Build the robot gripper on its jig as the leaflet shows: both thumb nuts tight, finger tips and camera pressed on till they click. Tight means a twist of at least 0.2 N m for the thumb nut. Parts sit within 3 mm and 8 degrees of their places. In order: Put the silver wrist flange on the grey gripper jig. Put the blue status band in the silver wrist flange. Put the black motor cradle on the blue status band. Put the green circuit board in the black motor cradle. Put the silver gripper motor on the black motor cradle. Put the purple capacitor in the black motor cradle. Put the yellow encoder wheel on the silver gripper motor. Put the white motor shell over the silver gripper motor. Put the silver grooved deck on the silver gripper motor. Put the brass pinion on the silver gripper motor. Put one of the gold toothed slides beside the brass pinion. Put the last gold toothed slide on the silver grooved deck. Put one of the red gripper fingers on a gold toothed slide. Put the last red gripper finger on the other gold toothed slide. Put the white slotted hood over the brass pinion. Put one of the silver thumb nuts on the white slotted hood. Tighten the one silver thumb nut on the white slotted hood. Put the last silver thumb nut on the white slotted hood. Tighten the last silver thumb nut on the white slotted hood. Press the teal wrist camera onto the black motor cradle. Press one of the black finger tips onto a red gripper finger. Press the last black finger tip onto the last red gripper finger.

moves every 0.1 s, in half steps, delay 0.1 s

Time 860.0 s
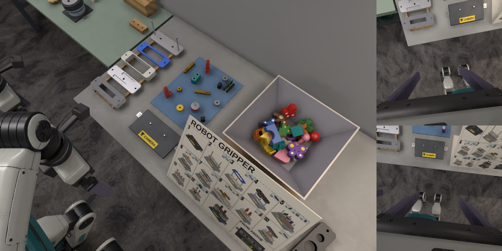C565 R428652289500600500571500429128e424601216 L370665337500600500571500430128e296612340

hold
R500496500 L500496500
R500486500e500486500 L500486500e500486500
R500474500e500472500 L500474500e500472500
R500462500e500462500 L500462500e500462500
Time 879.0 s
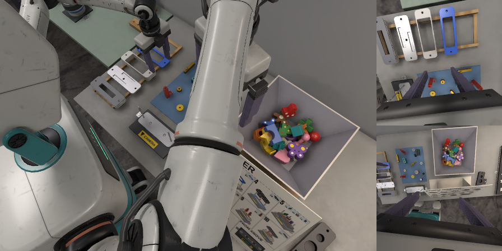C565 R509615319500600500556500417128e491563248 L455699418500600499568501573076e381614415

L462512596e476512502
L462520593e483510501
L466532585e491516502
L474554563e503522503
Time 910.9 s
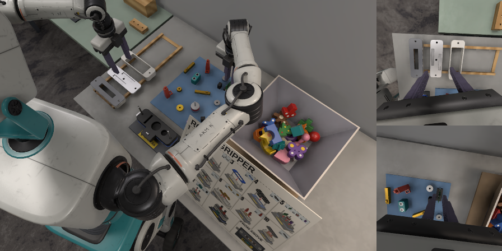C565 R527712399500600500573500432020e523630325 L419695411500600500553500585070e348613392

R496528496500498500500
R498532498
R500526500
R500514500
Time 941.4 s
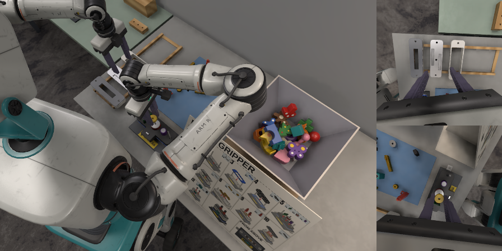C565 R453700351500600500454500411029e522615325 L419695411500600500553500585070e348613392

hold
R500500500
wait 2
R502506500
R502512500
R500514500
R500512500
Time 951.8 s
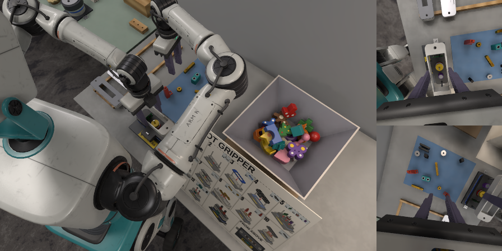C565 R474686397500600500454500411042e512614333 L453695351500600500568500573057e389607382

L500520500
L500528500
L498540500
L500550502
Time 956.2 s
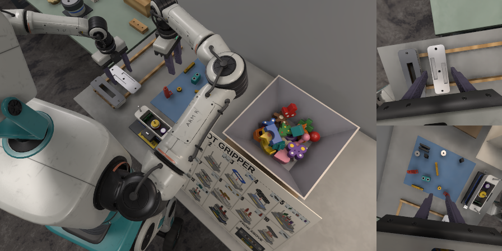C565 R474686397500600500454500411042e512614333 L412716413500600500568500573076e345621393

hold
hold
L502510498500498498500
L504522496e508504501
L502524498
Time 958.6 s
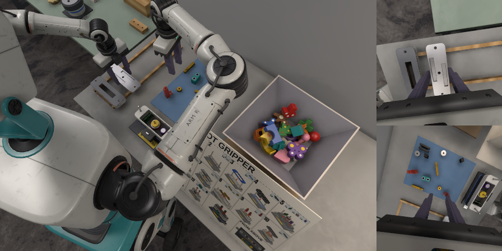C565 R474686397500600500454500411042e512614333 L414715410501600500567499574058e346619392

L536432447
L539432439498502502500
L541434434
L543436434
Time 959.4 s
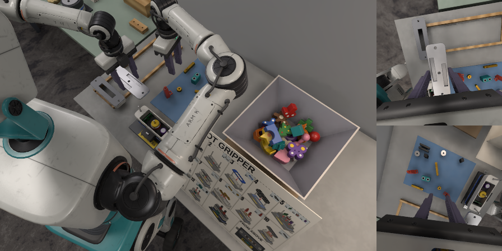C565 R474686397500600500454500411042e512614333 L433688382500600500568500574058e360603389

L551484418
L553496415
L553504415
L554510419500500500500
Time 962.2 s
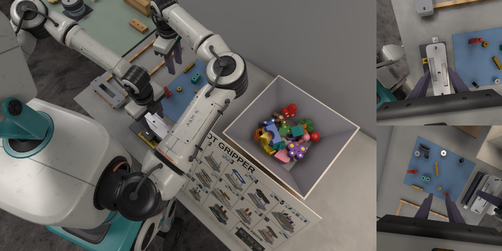C565 R474686397500600500454500411042e512614333 L453706351500600500568501574058e391610382

L500502500
hold
hold
L500502500500500500512
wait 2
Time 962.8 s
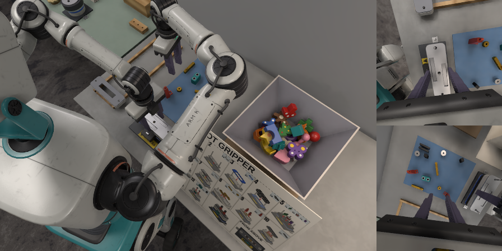C565 R474686397500600500454500411042e512614333 L453706351500600500568500574058e391610381

L500500500
hold
hold
hold
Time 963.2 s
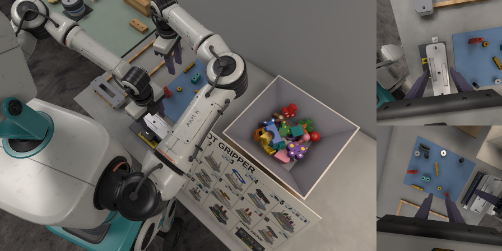C565 R474686397500600500454500411042e512614333 L453706351500600500568500574070e391610381

hold
R500508500500502500488 L498482500
R500518500500506500500 L494464502
R500528500498510500500 L469456513500508500500
R500536500498512500500 L440456523500516500500
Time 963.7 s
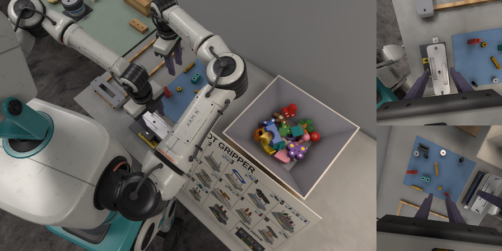C565 R474689397500600500451500413030e512616333 L452701351500600500568500573070e387606383

R498548500500512500500 L420458531500520500500
R498556500500514500500 L408466534498524502500e405474522
R500562498500514500500 L405476536498526502500
R500562500500510500500 L403486538500524502500
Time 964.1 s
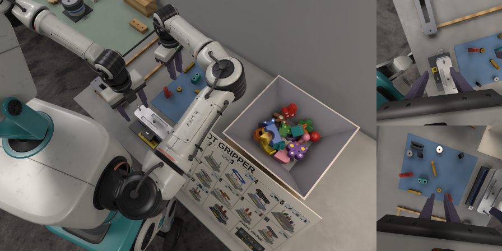C565 R474700397500600499442499419030e512621334 L434693358500600500579500561070e365601387

R500560500500506500500 L401498538500524502500
R500556500500504500500 L403508536500524502500
R500546500 L408516534500524502500e399516496
R500536500 L420522531500522502500e413516491
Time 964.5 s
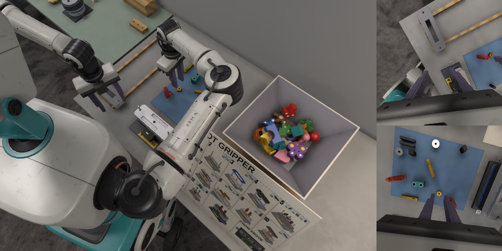C565 R474713397500600499438499421030e511628335 L412693366501600500589499545070e341603388

R500524500 L449526520500516502500
R500514500 L477528508500510502500
R502508500 L494518502
R500504500
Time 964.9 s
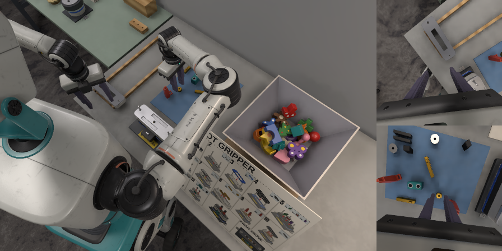C565 R474718397500600499438499421030e511630335 L403698369500600500594500535070e334607387

hold
hold
R500500500 L500500500
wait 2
R502512500502502500500
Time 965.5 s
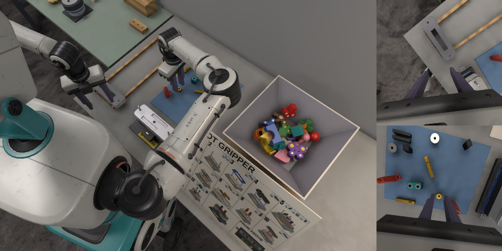C565 R474718397500600499438499421030e511630335 L403699369500600500594500535070e334607387

R502524500
R502526500
R500520502
R498512500
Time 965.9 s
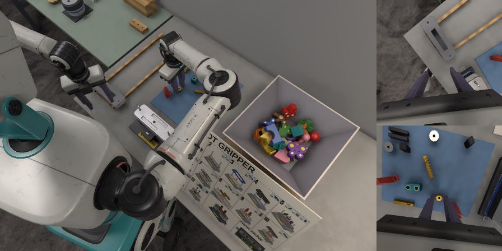C565 R474722397500600500438500422030e510632336 L403699369500600500594500535070e334607387

hold
R500500500
R500500500500500500470
hold
hold
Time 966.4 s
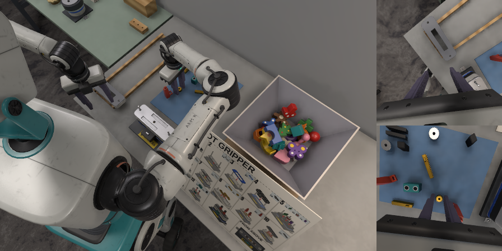C565 R474723397500600500438500422030e510633336 L403699369500600500594500535070e334607387

hold
hold
hold
R500480500
R500458500
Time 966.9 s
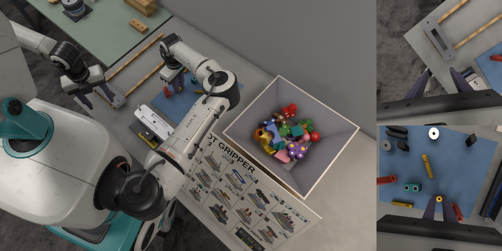C565 R474723397500600500438500422019e511632335 L403699369500600500594500535070e334607387

R500432502
R500412500
R495406490
R490410479500502500500e511446487
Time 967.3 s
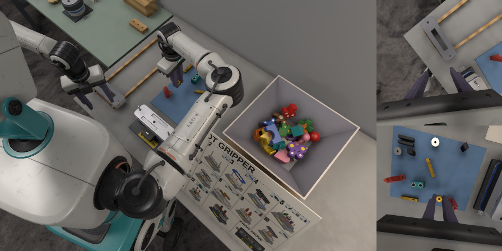C565 R474707397500600501438500422019e513623334 L403699369500600500594500535070e334607387

R485430465498504500500
R480452455498506500500
R478470450498506500500
R475476446498506500500
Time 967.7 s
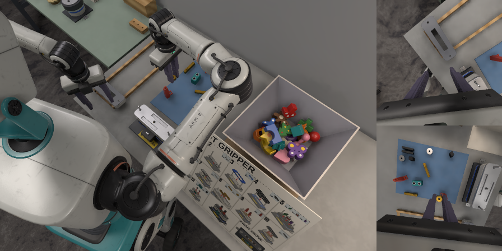C565 R470693389500600501435501424019e517615329 L403699369500600500594500535070e334607387

R473484442498506500500
R471490442500506500500
R471496440498508500500
R471498440498508502500
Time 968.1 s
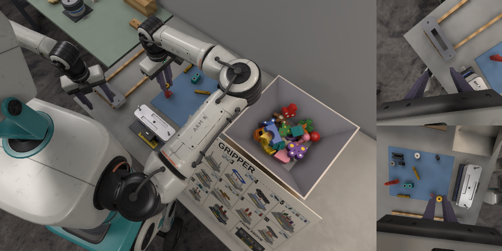C565 R464690376501600501431501427019e520612326 L403699369500600500594500535070e334607387

R473502440498506502500e509490487
R473506440498506500500e503486492
R473510440498506500500e502496496
R473514442500506500500e504498496
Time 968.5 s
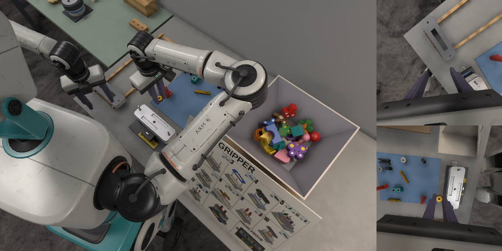C565 R459690362500600500428500431019e521610323 L403699369500600500594500535070e334607387

R474520446500506500500
R476526454498506500500
R486530471
R497530490
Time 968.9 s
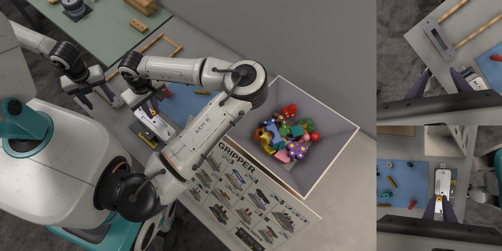C565 R453695351500600500425500434019e521611324 L403699369500600500594500535070e334606387

R500520498
hold
R500500500
R500502500
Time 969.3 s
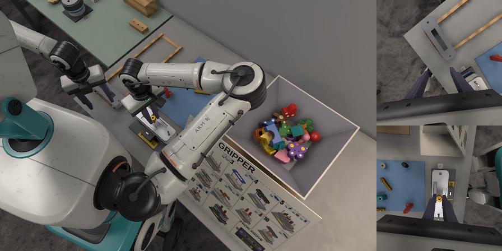C565 R453699351500600499425500434019e521613325 L403699369500600500594500535070e334606387

hold
hold
hold
R500506500
R500514500502502502500
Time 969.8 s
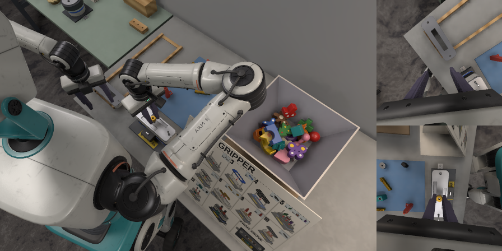C565 R453700351500600499425500434019e521613325 L403699369500600500594500535070e334606387

R500514500
R500512500
R500510500
R500510500
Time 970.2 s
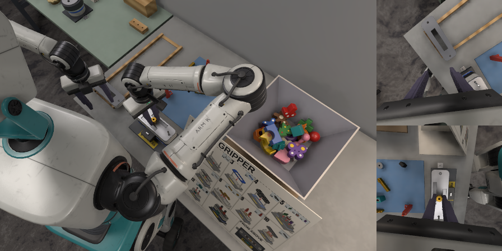C565 R453703351499600500424500435019e521615325 L403699369500600500594500535070e334606387

R500510500
R500510500
hold
hold
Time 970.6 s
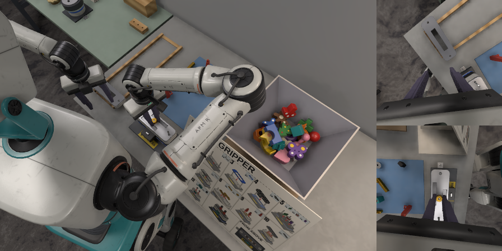C565 R453704351499600500424500435019e521616325 L403699369500600500594500535070e334606387

R500502500500500500513
R500500500
hold
hold
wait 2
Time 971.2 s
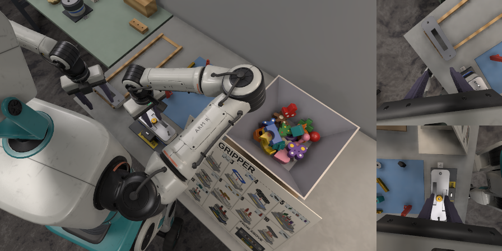C565 R453704351499600500424500435032e521616325 L403699369500600500594500535070e334606387

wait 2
R500482500
R504464504500498500497
R526462520500490500500
R551474540498482500500
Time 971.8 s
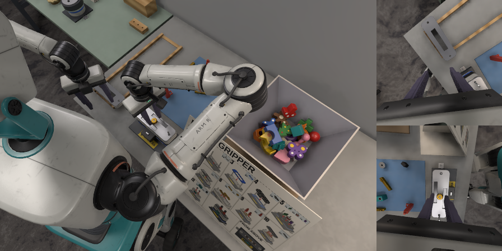C565 R456698353500600501426500432029e523613323 L403698369500600500594500535070e334606387

R569498557498474500500
R577518562500470498500
R581526564500470498500e515514485
R582526566502470500500
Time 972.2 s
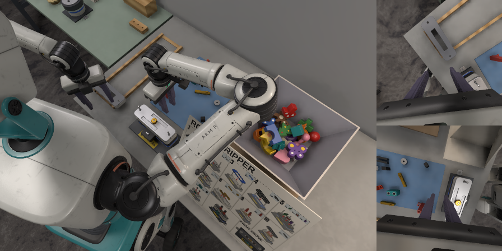C565 R469699364500600499440499420029e527616319 L403699369500600500594500535070e334606387

R584526565502470500500
R582528566500470498500
R582528566502468498500
R579528564502468498500
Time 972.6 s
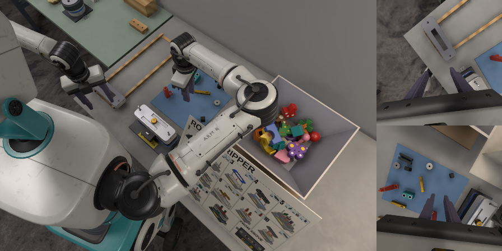C565 R490706381500600499463499407029e528621319 L403698369500600500594500535070e334607387

R573532558502472498500
R560536549502478500500
R535536529502486500500
R509532511
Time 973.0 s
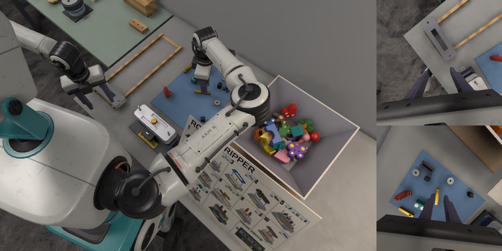C565 R503714391499600499478499402029e525627322 L403699369500600500594500535070e334607387

R498520502
R498508502
hold
hold
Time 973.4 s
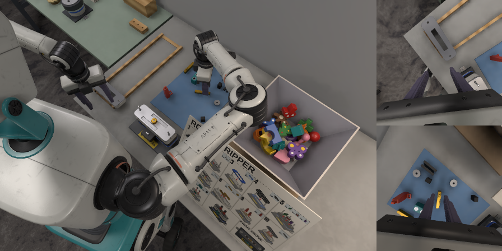C565 R503717391500600500479500402029e525629323 L403699369500600500594500535070e334607387

R500500500
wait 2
R500514500
R500526500
R500528500
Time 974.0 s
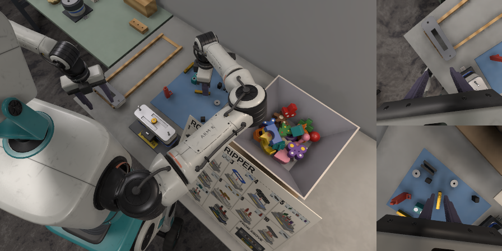C565 R503719391500600500479500402029e525629323 L403699369500600500594500535070e334607387

R500520500
R500512500
hold
hold
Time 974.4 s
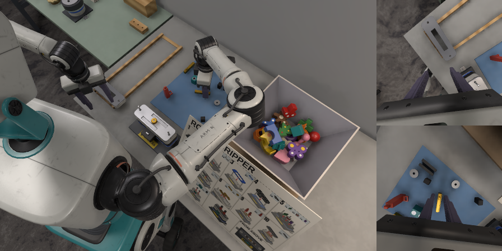C565 R503722391500600500479500402029e524632323 L403699369500600500594500535070e334607387

R500500500500500500471
hold
hold
hold
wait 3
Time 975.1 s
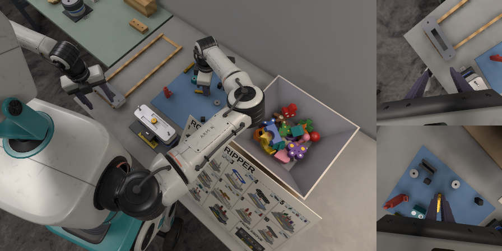C565 R503722391500600500479500402010e524632323 L403699369500600500594500535070e334607387

hold
R498480498
R496464494500502500500e506474496
R483458483500506500500
R469462470500510500500
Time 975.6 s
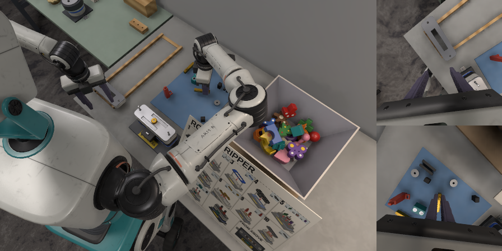C565 R501716390500600500477500403010e526627322 L403698369500600500594500535070e334606387

R461468463500514500500
R457472459498516500500
R456474457498516500500
R456474457500516500500
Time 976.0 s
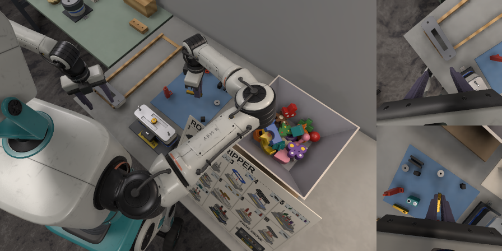C565 R492710381501600500466500406010e528623318 L403699369500600500594500535070e334606387

R458476457498516502500
R458476457498516502500
R456476457498514500500
R457474459500514500500
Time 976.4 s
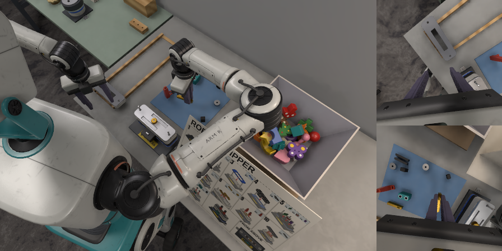C565 R483704371501600500455500411010e530620316 L403699369500600500594500535070e334606387

R457474459500516500500e500478496
R456476457498516502500e498480498
R456476457498516502500e496482500
R456476457498516500500
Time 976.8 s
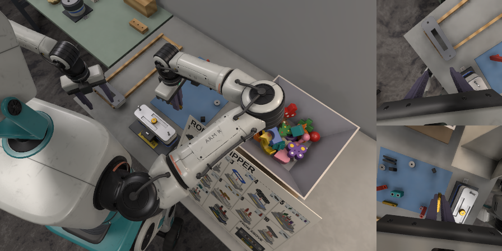C565 R473699362500600500444500417010e530615315 L403699369500600500594500535070e334606388

R456476457500514500500
R457476459500514500500
R457484459498516500500
R461496463498514500500
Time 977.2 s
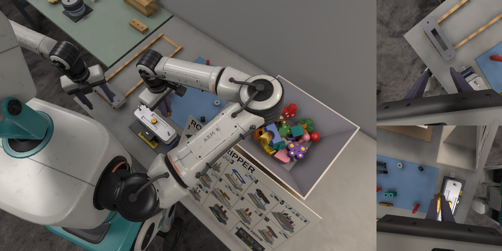C565 R464694352501600500435500424010e528612317 L403699369500600500594500535070e334606388

R476510478500508502500
R491522491
R500518498
R500508500
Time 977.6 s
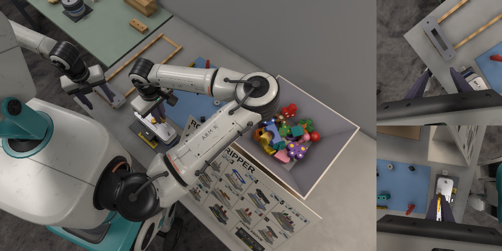C565 R461698349500600500432500427010e527613318 L403699369500600500594500535070e334606388

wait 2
R500500500
hold
R500502500
hold
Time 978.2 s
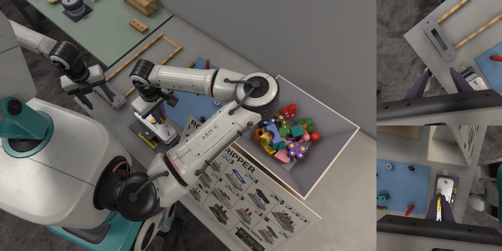C565 R461698349500600500432500427010e527614318 L403699369500600500594500535070e334606388

hold
hold
R502504500
R502510500
R502512500
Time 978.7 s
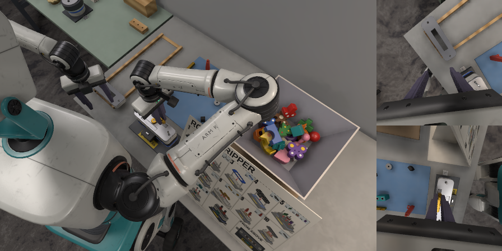C565 R461699349500600500432500427010e527614318 L403699369500600500594500535070e334606388

R500512500
R500512500
R500512500
R500510500e494500504
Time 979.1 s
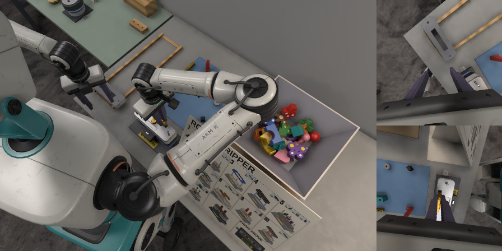C565 R461702349500600500432500427010e527616319 L403699369500600500594500535070e334606388

R500510500e494498504
R500510500
R500508500500502500500
R500504500
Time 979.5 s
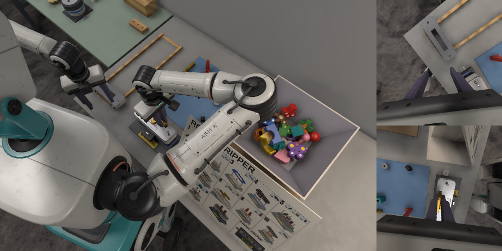C565 R461704349500600500432500427010e527616319 L403698369500600500594500535070e334606388

hold
hold
R500500500500500500513
hold
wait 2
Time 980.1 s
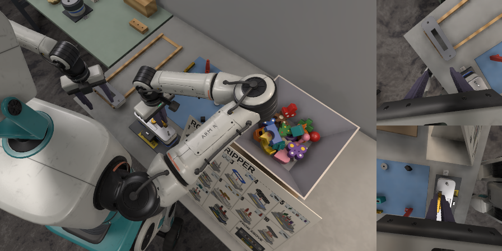C565 R461704349500600500431500427018e527616319 L403699369500600500594500535070e334606388

hold
hold
R500498500
hold
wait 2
